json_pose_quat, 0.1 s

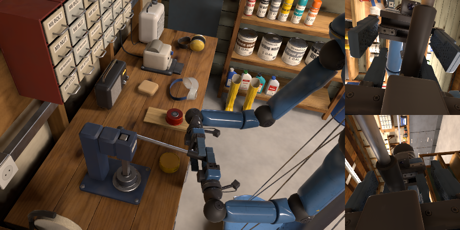R 489 155 202, -26 97 -3, 11 0 -99, 94. L 460 117 201, 26 -97 2, -10 0 99, 50. Camera 502 807 1084, 11 -69 -71, -97 -23 7
{"right": {"position": [0.489, 0.155, 0.202], "rotation": [0.695, -0.705, -0.129, 0.056], "gripper": 0.094}, "left": {"position": [0.460, 0.117, 0.201], "rotation": [0.703, 0.696, 0.058, 0.129], "gripper": 0.050}}

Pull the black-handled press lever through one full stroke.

{"right": {"position": [0.501, 0.115, 0.203]}, "left": {"position": [0.459, 0.116, 0.211], "rotation": [0.706, 0.694, 0.058, 0.127], "gripper": 0.017}}
